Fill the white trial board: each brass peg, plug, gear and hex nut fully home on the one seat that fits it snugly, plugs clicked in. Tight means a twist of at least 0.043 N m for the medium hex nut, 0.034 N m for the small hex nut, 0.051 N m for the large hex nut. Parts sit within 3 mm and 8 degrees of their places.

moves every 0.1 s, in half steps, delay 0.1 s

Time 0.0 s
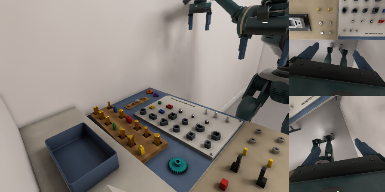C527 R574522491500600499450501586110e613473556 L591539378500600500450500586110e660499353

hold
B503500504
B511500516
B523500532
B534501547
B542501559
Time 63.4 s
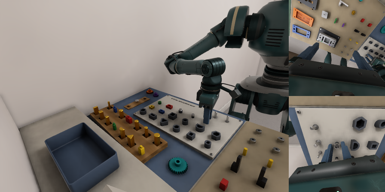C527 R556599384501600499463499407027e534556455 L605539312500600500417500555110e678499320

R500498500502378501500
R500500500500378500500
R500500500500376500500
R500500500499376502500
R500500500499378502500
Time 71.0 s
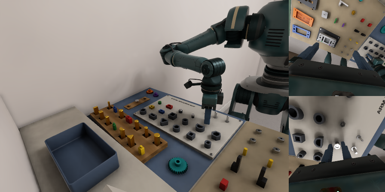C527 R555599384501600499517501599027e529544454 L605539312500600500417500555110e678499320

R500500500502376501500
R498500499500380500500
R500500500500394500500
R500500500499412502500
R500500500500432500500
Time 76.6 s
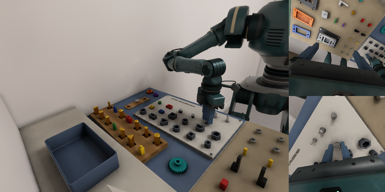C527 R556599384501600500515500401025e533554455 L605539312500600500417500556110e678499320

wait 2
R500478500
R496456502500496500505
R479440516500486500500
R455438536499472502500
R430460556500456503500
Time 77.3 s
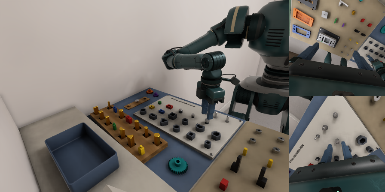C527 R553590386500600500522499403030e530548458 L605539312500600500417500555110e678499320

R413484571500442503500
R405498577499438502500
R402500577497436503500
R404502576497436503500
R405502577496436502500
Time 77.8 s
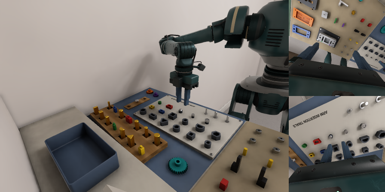C527 R529586405498600497568499427030e531532483 L605539312500600500417500556110e678499320

R405500577496436502500
R405498577496436502500
R406500576496436502500
R406502576496436502500
R405500577496436499500
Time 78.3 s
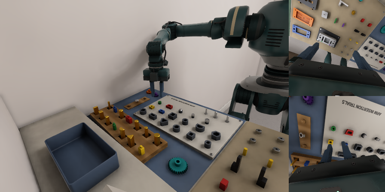C527 R504586425500600492597498476030e536519496 L605539312500600500417500555110e678499320

R408504577496438499500
R417516569496442499500
R432530558497450500500
R459542534499470502500
R484546513500488500500
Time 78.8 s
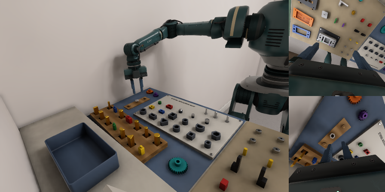C527 R482590443505599489597498525030e536521495 L605539312500600500417500556110e678499320

R499530502
R501512498
hold
hold
hold
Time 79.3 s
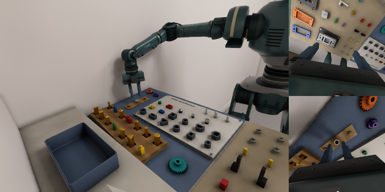C527 R481595443505599489596498527030e535522494 L605539312500600500417500555110e678499320

R500518503500500503500
R502534504499500504500
R500536503499500504500
R500526500
R500514500
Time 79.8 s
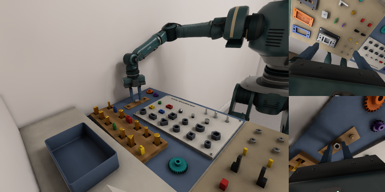C527 R481601444502599489596501527030e535523494 L605539312500600500417500556110e678499320

hold
R500500500
R500500500500500500479
hold
R500500500
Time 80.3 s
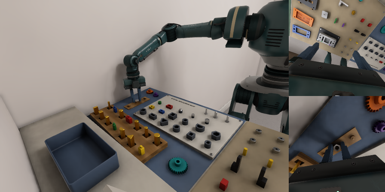C527 R481602444502599489596501527019e535523494 L605539312500600500417500556110e678499320

hold
hold
hold
R500474500
R503446500502496501500
R514420493503482503500
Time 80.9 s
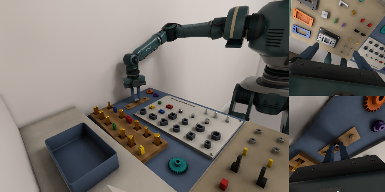C527 R481597444502599489596501528018e536521495 L605539312500600500417500556110e678499320

R528414485507462504500
R543440473512438507500
R556476463517416511500
R563498456517406514500
R564500454514404517500
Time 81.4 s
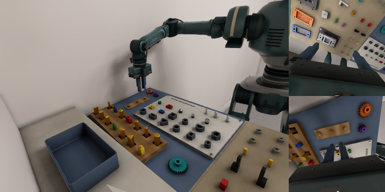C527 R493585436496600501563502578018e537518497 L605539312500600500417500555110e678499320

R564500454510404519500
R562500453508404519500
R562500450503406521500
R563500449501406521500
R565498447496404520500
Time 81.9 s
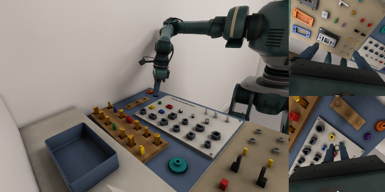C527 R510585423477597495481500598018e537516498 L605539312500600500417500556110e678499320

R567498444492404519500e508490512
R570500444489404517500
R570502446487406515500
R566518451485414511500
R558534458486428507500
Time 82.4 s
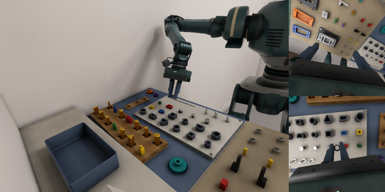C527 R528586409478591465413499550018e539513500 L605539312500600500417500556110e678499320

R536546475492454504500
R513550490496482502500
R503534497
R500512500
hold
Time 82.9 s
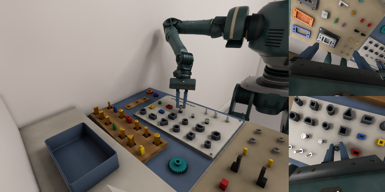C527 R533595406485589457405499531018e538517498 L605539312500600500417500556110e678499320

R499500502
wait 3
R500502500
R498506499501498498500
R498510499
R498510499
R500508500
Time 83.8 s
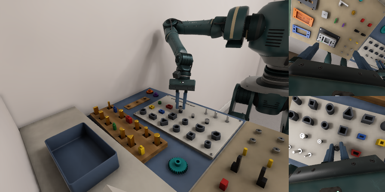C527 R533596406486589458405499530018e537518498 L605539312500600500417500555110e678499320

R500506500
hold
hold
R499504502500510500500
R497502500500518500500
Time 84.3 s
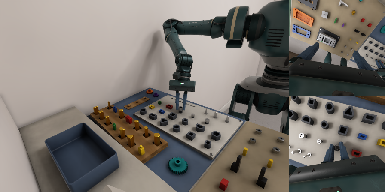C527 R533597406485589458405499532018e537518498 L605539312500600500417500555110e678499320

R497502500500526500500
R497502500498534499500
R496502502498540499500
R496502502500542500500
R496502502500544500500
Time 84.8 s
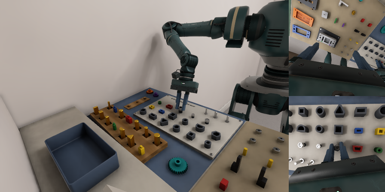C527 R532597406473589464420500559018e536523495 L605539312500600500417500555110e678499320

R496500502498544499500
R496500502497544500500
R497500500499544502500
R497500500500544500500
R497500500497542500500
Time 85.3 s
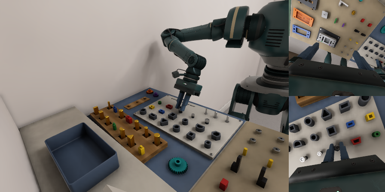C527 R532597407462590478449500586018e533532489 L605539312500600500417500556110e678499320

R499500502497540500500
R499500502497538500500e493522474
R499500502497530500500
R497500500500522500511
R498500499500512500500
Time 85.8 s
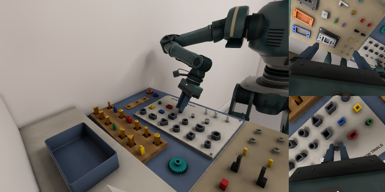C527 R532597407456589490477499597020e532538483 L605539312500600500417500556110e678499320

R500500500497504500500
hold
hold
hold
R500502500501492496500
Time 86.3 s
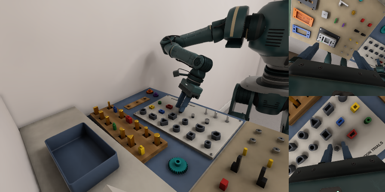C527 R532597407456589490479500598029e532538483 L605539312500600500417500556110e678499320

R502502501502480491500
R504502501506466487500
R506502499510454482500
R504502498513442477500
R503500500516434474500
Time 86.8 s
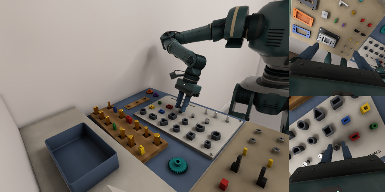C527 R533598407473595484448499585029e533532488 L605539312500600500417500555110e678499320

R503500500520428475500
R504500501522428479500
R504500501524436484500
R503500503522446489500
R500498503516460493500
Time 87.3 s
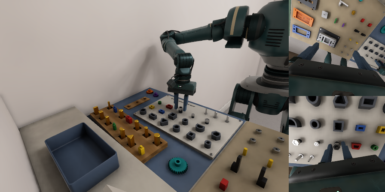C527 R533598407497600495409500542029e531533484 L605539312500600500417500555110e678499320

R500500503511474496480
R500500500506488499500
R502500501503496500500
R499500502
hold
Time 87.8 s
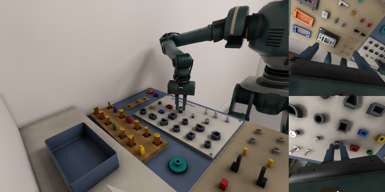C527 R534597407500600500405500530018e531535482 L605539312500600500417500555110e678499320

hold
R499500502500536500500
R499500502500572500500
R499500502500598500500
R499500502500608500500
R499500502500616500500
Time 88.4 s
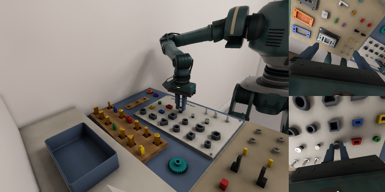C527 R534597407500600500441500581018e531536482 L605539312500600500417500555110e678499320

R499500502499616502500
R499500502499616502500
R499500504497616500500
R499500504497616500500
R499500504500616500500
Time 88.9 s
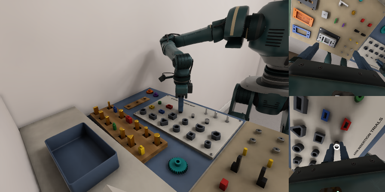C527 R534598407500600499539501592018e531536482 L605539312500600500417500555110e678499320

R500500503500616500500
R500500503500616500500
R500500503500616500500
R500500503500616500500
R502500504500616500500e499492502
